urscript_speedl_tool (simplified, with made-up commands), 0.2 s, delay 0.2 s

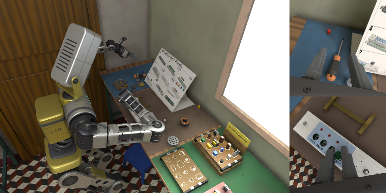R -77 867 953, 13 82 55, 97 0 -23, 14. L -83 732 1358, 72 59 37, 45 1 -89, 40. Base. Camera 932, 0 64 77, 100 0 0

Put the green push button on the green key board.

right: speedl(in_tool([-0.008, 0.000, 0.014, 0.00, 0.00, 0.00]), a=5)
right: rq_move(230)
left: speedl(in_tool([0.000, 0.000, 0.000, 0.00, 0.00, 0.00]), a=5)
left: rq_move(163)
set_base([0.000, 0.000, 0.00])
